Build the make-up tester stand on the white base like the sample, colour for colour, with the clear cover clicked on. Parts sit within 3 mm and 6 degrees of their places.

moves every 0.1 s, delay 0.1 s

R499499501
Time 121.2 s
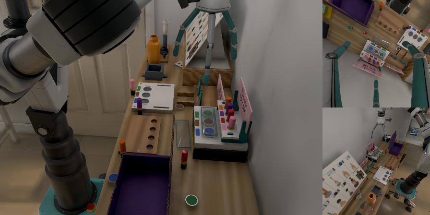C538 R530586409500600500511500599175t500404700i583548700m417548700e476527337

hold
R499500501
Re500498498
Re500495498
Re500491498
Re500490498
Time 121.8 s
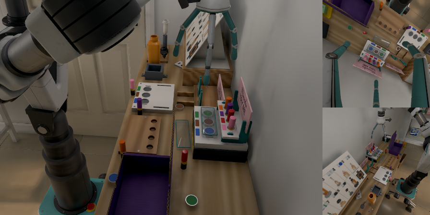C538 R530586409500600500511500599175t500404700i583548700m417548700e476527337

Re500489498
Re500488497
Re500486497
Re500485497
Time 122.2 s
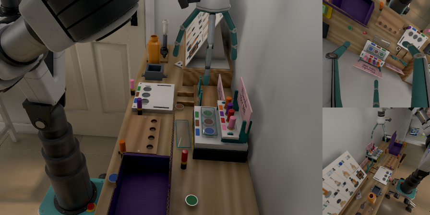C538 R530586409500600500511500599175t500404700i583548700m417548700e476522336

Re501485497
Re501485497
Re501485497
Re501485497
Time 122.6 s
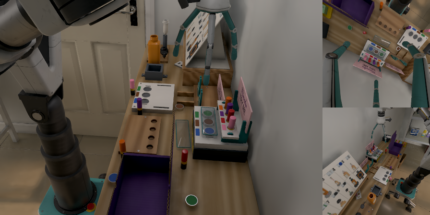C538 R530586409500600500511500599175t500404700i583548700m417548700e476517336

Re502485497
R499499502e502486497
Re502487498
Re502489498
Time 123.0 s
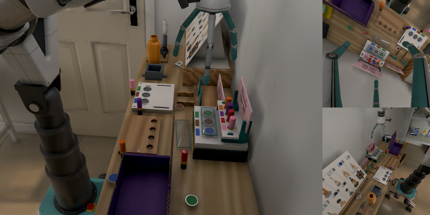C538 R530586409500600500511500599175t500404700i583548700m417548700e476511335

R499498501e501491498
Re501494498
R499498501
hold
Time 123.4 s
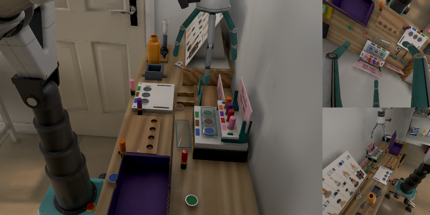C538 R530586409500600500511500599175t500404700i583548700m417548700e477508335

hold
hold
B499502500
B497508500
B493519500
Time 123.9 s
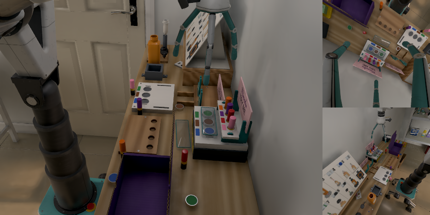C538 R530586409500600500511500599175t500404700i583548700m417548700e477508335

B488531500
B484542500
B481550500
B479556500
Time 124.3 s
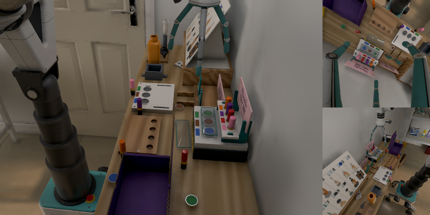C538 R526586423500600501511499599175t500404700i583548700m417548700e474507349

B477559501
B476561501
B476560500
B477558500
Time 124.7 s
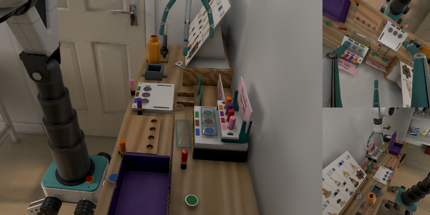C538 R519586452500600500511500599175t500404700i583548700m417548700e468507375

B479554500
B482548500
B485539500
B488529501
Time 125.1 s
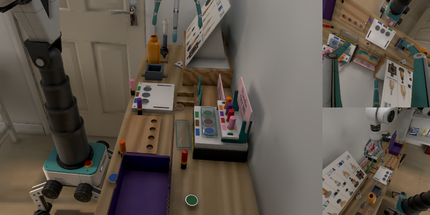C538 R513586475500600500511500599175t500404700i583548700m417548700e460507398

B493519501
hold
hold
hold
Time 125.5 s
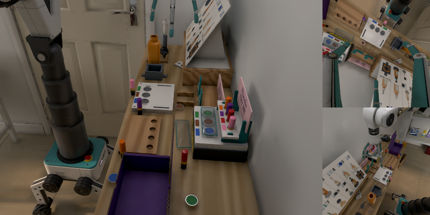C538 R512586483500600500511500599175t500404700i583548700m417548700e458508406

hold
hold
hold
hold
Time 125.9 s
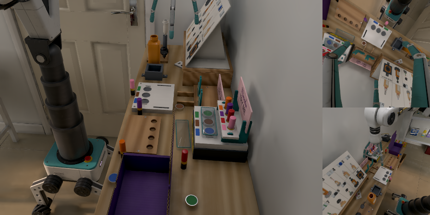C538 R512586480500600500511500599175t500404700i583548700m417548700e458508406

hold
hold
hold
hold
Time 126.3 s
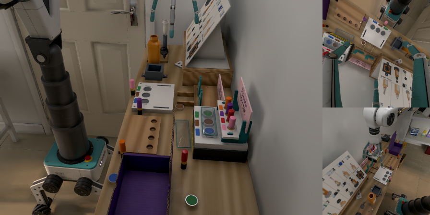C538 R512586482500600500511500599175t500404700i583548700m417548700e458507407

R505502489500496500500t500505500i495497500m505497500
R512506476500492500500t500511500i491495500m509495500
R521511460500488500500t500512500i490494500m510494500
R527514449500485500500t500511500i491495500m509495500e493519476
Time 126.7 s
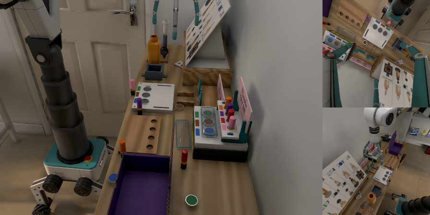C538 R514587477500600500506500600161t500413700i575543700m425543700e458509405

R530515443500483500500t500511500i490495500m510495500
R530515441500482499500t500511500i491495500m509495500
R530515440499482499500t500511500i491494500m509494500
R530516440499482499500t500511500i491494500m509494500e495520483
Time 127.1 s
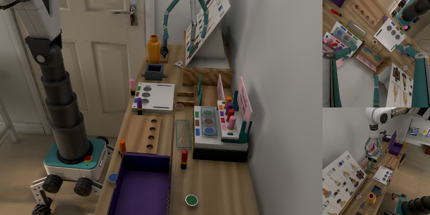C538 R524592458499600501487499599132t500428700i563537700m437537700e456515398

R531516441499482500500t500511500i490494500m510494500e497518488
R531516441499482500500t500511500i490495500m510495500e498519490
R530515441499482499500t500511500i490495500m510495500e500518492
R529515440499482499500t500511500i490494500m510494500e501518494
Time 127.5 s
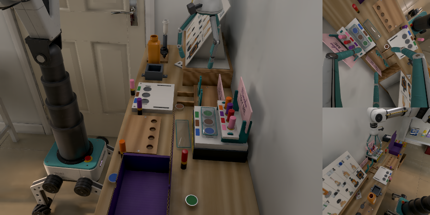C538 R534598438499600501467499594102t500443700i550529700m450529700e454522393

R526515438499481499500t500512500i490494500m510494500e501517495
R524516438500481499500t500512500i490494500m510494500e501518496
R521516437500481499500t500512500i490494500m510494500e502518497
R517517436499482499500t500512500i489494500m511494500e503518498
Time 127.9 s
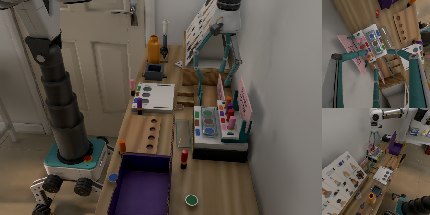C538 R543603417499600501448499585072t500459700i537521700m463522700e455527391

R511516435499482499500t500506500i490494500m510494500e502517497
R506517435499482499500t500505500i495497500m505497500e500516496
R499516435499482499500t500506499i494497499m506497499
R491516436499482499500t500519495i480488493m520488493
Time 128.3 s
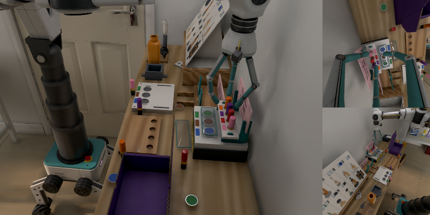C538 R547609398500600501433499574050t500468700i527516700m473516700e455532390

R481514438499482500500t500499500i499500500m501500500
R472514441499482500500t500493502
R464515445499482500500e471509471
R459518449500483499500e466507468
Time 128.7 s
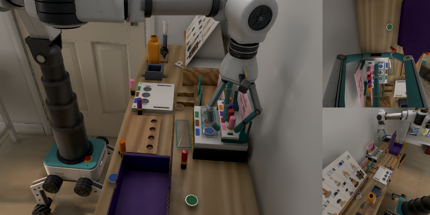C538 R541615375500600500418500557043t500471700i524514699m476514699e450537384

R458524453500483499500e465512469
R460532457500484500500i501500500m499500500e469517474
R466542463500485500500e475519481
R471552470500487500500
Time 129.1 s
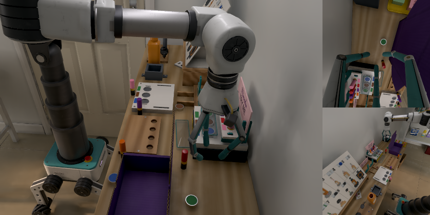C538 R528624359500600500408500540046t500471700i525515700m475515700e438540373

R478557478500490500500
R484558486499492500500
R490550492499494500500
R495539497
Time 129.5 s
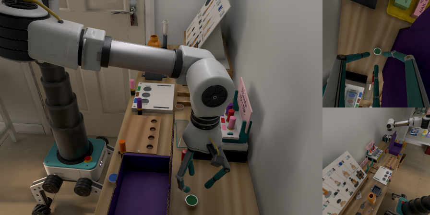C538 R522643351500600500404500529046t500471700i526515700m475515700e433547370

R497522500
R498510501500499499500
hold
hold
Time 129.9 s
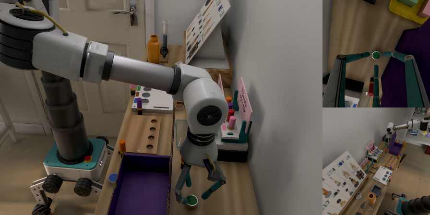C538 R521651350500600500404500527046t500471700i526515700m475515700e433552370

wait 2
R499498502
R499497503
R498496504
hold
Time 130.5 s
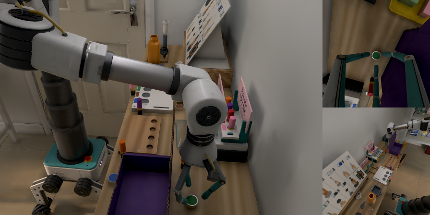C538 R521651351500600500404500527046t500471700i526515700m475515700e433552370

hold
hold
hold
R499508501500500501500
R499517500e514507509
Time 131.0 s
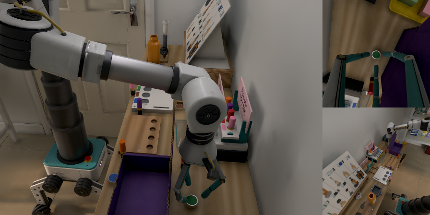C538 R521650351500600500404500527046t500471700i526515700m475515700e433552370

R499522501e514511509
R500520500t500504500i497499500m503499500e512512508
R499513501t500506500i496498500m504497500e509509506
R499507501t500506500i496497500m504497500e506508504
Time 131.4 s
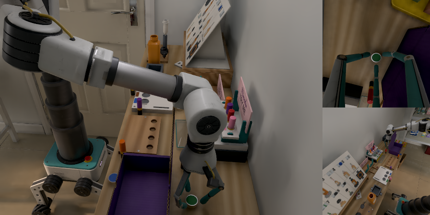C538 R521657351499600500404499527042t500473700i524514700m476514700e435554372

Rt500506500i496497500m504497500e505505503
Rt500506500i496497500m504498500
Rt500506500i496498500m505498500
Rt500503499i497498499m503498499
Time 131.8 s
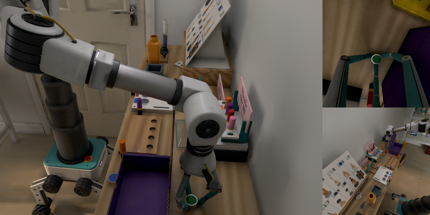C538 R521659351499600500404499527031t500480700i520511700m480511700e436555372

Rt500508497i489494496m510494496
Rt500514495i482490493m517489493
Rt500516495i480489493m520489493
Rt500515495
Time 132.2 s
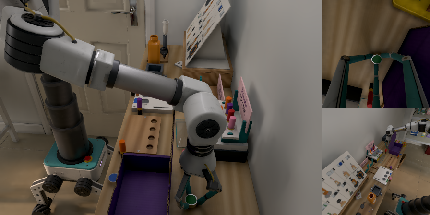C538 R521659351499600500404499527028t500482699i519511699m481511699e436555372

R498490502t500514495
R498477502i481488493
R500460503500499500500
R501445505500498500500
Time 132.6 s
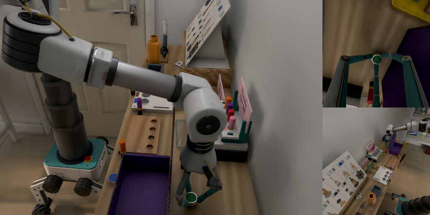C538 R521655351500600500404499526028t500482699i519511699m482511699e435554371

R504437510e499477498
R506435515500497501500e501476501
R510439521500497501500e507477505
R513448527500497500500e511481507
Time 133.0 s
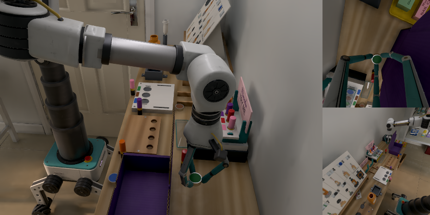C538 R522638353500600500403500524028t500482699i519511699m482511699e433546370

R517458533500496500500
R520468539500496500500
R524478547500495501500
R527488553500495500500
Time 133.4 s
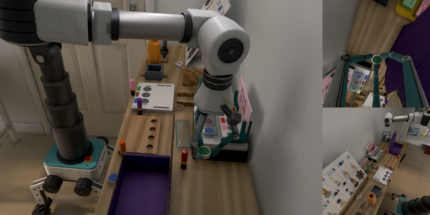C538 R529623364499600500402499520028t500482699i519511699m482511699e436540372

R527497558500494500500t500513496i480489493e530498524
R523503560500494500500
R516507562500494500500
R508509565500494500500
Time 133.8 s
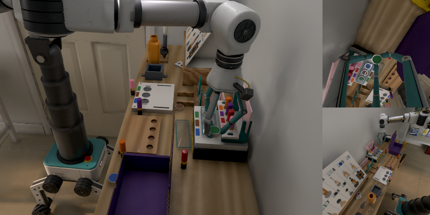C538 R538622382499600500401499513028t500482699i519511699m481511699e445539379

R499511567500494500500e512503511
R491511568501494499500e506502505
R484511568501493499500e504501503
R477511566501493500500e501502501
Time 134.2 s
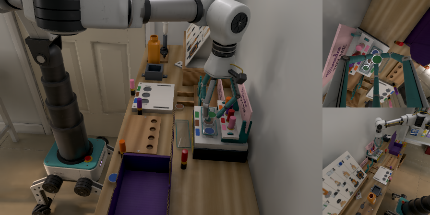C538 R538626404499600500400499506028t500482699i519511699m481511699e449540383

R472511565501493500500e500502500
R469511563501494500500
R466510562501494500500
R463511560500494500500
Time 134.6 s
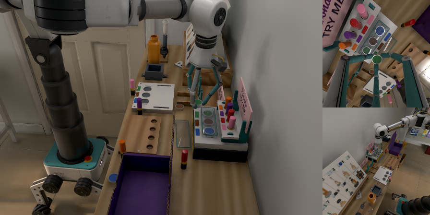C538 R530630425499600500400499499028t500482699i519511699m481511699e450540383

R460511559500494500500
R458511557500493500500e505503504
R457511557501493500500e507502507
R458510557501493500500
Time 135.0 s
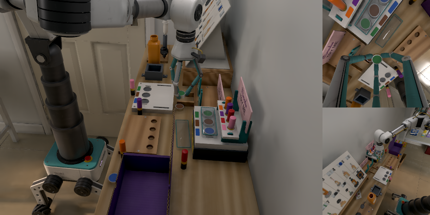C538 R517634444500600500400500491028t500482699i519511699m481511699e451541384

R457511557501494501500m520489492
R457511556500494501500
R457511556500494501500
R457510556500494500500
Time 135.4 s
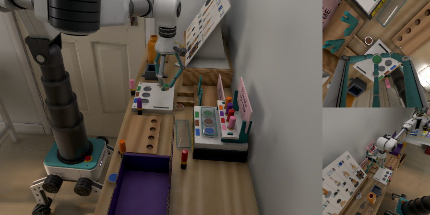C538 R505637461499600500401499485028t500482699i519511699m482511699e454542388

R458513555501494500500e519509525
R461518551501494500500e519511526
R468524542501495500500
R478527528
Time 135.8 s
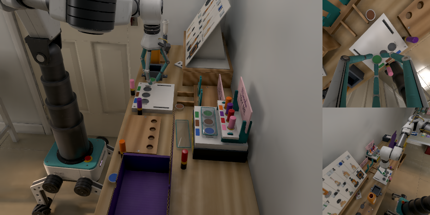C538 R491643480499600500403500477028t500482699i519511699m482511699e461545396

R488522515501498500500
hold
R497505502500499500500
hold
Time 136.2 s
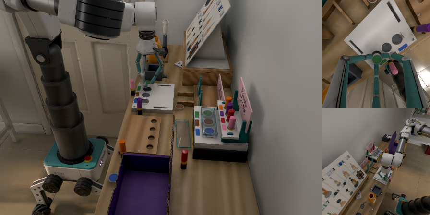C538 R487650485499600501403500475028t500482699i519511699m482511699e464550400

R499500501i479489493m520490493
hold
hold
R499500501500497500500
R499502501500495500500
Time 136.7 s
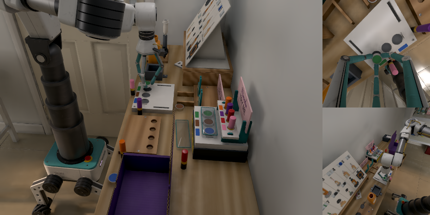C538 R487650485499600501403499475028t500482699i519511699m482511699e464550401

R500504501499493500500
R500505502499493499500
R500507502
R499509501
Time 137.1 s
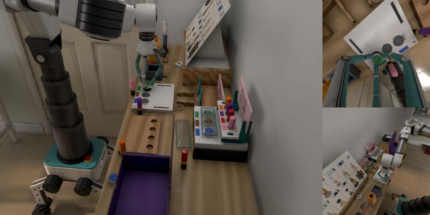C538 R487651485499600500405499469028t500482699i519511699m482511699e465551401

R499508500
R499506500
Rt500512497i479490492
hold
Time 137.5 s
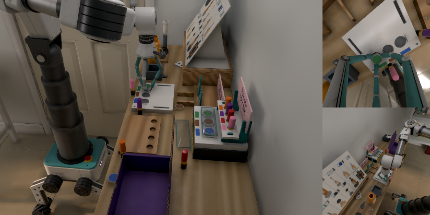C538 R487654485500600500406500466028t500482699i519511699m482511699e465552402

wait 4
R499500501
hold
hold
Rt500506498i489495497m511495497
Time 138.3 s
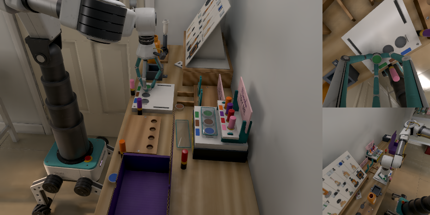C538 R487655485500600500406500466028t500482699i518511699m482511699e465553402

Rt500499500i500500501m501500500
Ri501500500m499500500
Rt500499500i501501500m499501500
Rt500499500i502501500m499501500
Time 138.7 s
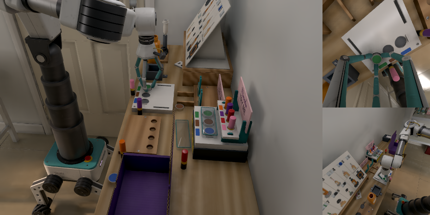C538 R487655485500600500406500466031t500480699i520512699m480511699e465553402

Rt500498500i502502500m498502500
Rt500497500i503502500m497502500
Ri503502500m497502500
Ri503502500m497502500
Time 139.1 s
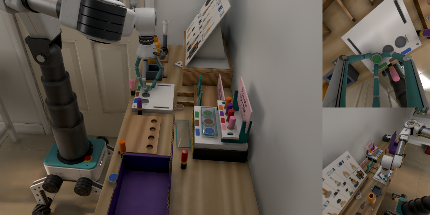C538 R487655485500600500406500466036t500477699i522513699m478513699e465553402

hold
R500492500
R499478500i499499500
R499462494500501500500t500498500i498498500m501499500
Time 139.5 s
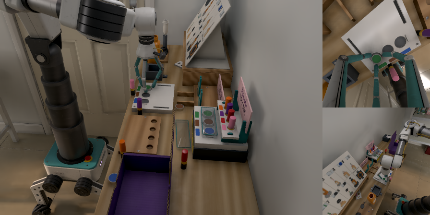C538 R487654485500600500406500467040t500477699i524515699m476514699e465553402

R497449484500503500500m502499500
R494448470500505500500t500493500i503502500m498501500
R492455455500506500500
R490467443500507501500e456478450
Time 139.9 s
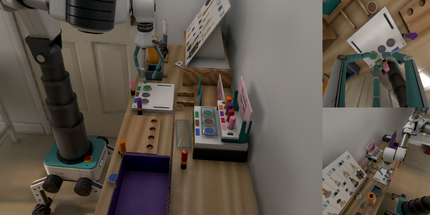C538 R486639479500600500405500470044t500471699i524514699m475514699e461545396

R490478435500508501500
R489487431499509501500i501500500
R488494429499509500500
R489497429499509500500
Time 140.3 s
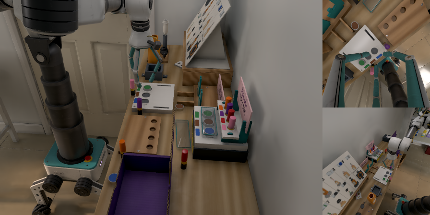C538 R483632457500600501402500479048t500469699i526515699m474515699e445539379

R489498429499509500500
R489498429499509500500
R488498429499509500500
R488499429499509500500e435506476
